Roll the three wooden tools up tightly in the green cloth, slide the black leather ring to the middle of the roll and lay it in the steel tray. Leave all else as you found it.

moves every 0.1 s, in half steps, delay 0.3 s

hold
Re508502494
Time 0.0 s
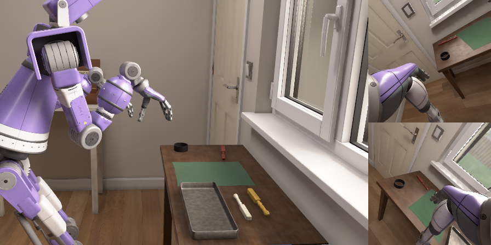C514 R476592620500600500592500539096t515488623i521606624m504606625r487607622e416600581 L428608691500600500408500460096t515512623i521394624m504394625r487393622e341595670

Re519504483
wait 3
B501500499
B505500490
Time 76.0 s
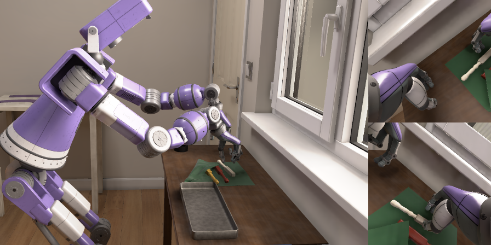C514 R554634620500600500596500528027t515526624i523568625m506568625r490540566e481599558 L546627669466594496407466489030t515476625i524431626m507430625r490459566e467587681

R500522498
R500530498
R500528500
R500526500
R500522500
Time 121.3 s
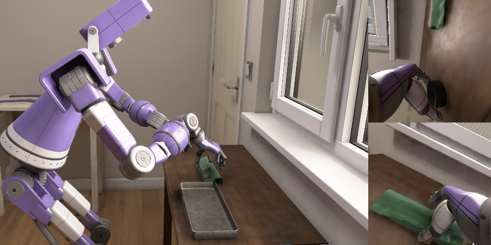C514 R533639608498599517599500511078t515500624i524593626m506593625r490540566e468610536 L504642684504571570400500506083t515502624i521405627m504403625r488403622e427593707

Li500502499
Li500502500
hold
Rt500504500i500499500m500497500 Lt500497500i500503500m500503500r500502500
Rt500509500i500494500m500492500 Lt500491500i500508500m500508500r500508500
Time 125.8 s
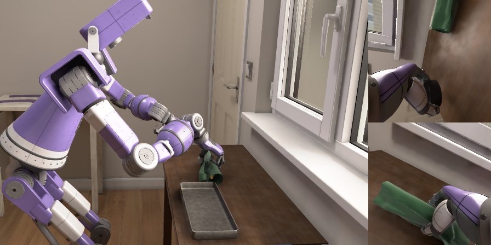C514 R534637608488598516599510511036t514517625i524569626m507565626r490543556e473607539 L506631681503579562400500505062t515491624i521414625m504414625r488419622e429589709

R504474502497500532500t502524495i499488497m500490496e541458523 L523486473460496499500
R506474502495500536500t502525495e549446520 L523488475460494499500
R506476502493500538500e551436518 L523488477462494499500e502492504
R504478500495500538500e547436518 L521490477462496497500
R504476500497500534500e539438517 L521490479460498495500
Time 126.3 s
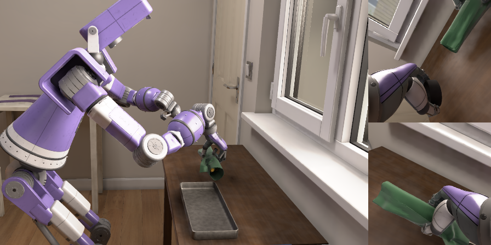C514 R535631609468594514595531510035t514517625i524569626m506565626r490543556e479601543 L511627674501594534400501501062t515491624i521414625m504414625r488419622e431588709

R504482500497500526500e529450517 L519492481460498495500
R504490500498500514500e516472511 L520492487464498495500
R500498500498500506500 L520494487464498493500
L520496489462498491500
R500498500 L518498491462500491500
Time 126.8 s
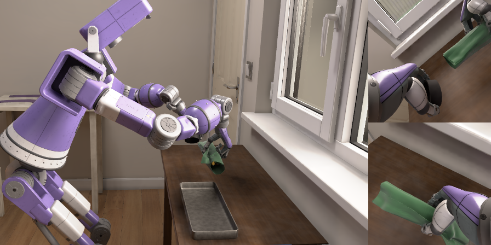C514 R535625609443581511582556509035t514517625i524569626m507565626r490543556e490586547 L517625667503600500400503497062t515491624i521414625m504414625r488419622e430586710

L518500493462500489500
L518502493462500489500
L516504495464500489500
L516504497464500489500
R500500500500500502500 L518502497464500489500
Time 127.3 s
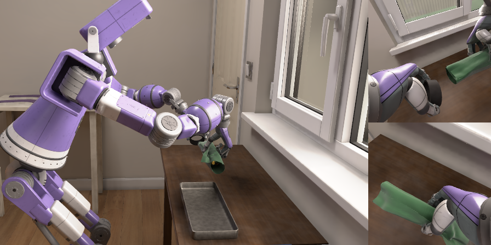C514 R535625609442581511582557509035t514517625i524569626m507565626r490543556e491585548 L523624662511592463401509494062t515491624i521414625m504414625r488419622e425587711

L518502495464500487500
L516504495468500489500
L512504498476500493500
L506502500486500496500
hold
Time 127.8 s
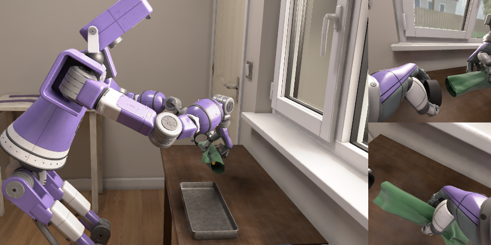C514 R535625609442581511581557509035t514517625i524569626m507565626r490543556e491585548 L527624661518576437402516491062t515491624i521414625m504414625r488419622e422590710

hold
hold
L496502492496490500500
L494506486490478498500
L489508478486472496500
